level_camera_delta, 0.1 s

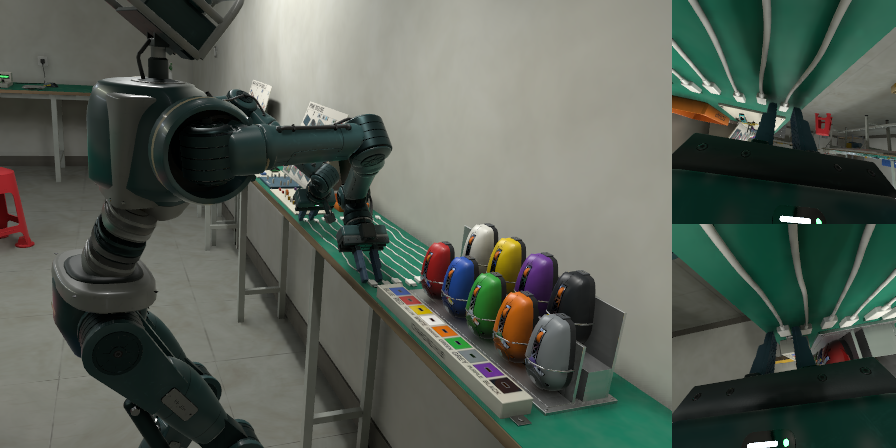R 114 489 1255, 24 70 -67, 94 1 35, 23. L -54 490 1711, -23 71 66, -94 1 -35, 21. Base. Camera 1307, 2 28 96, 100 -7 0

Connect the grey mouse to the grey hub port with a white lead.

R500505499500500500500 L500504501
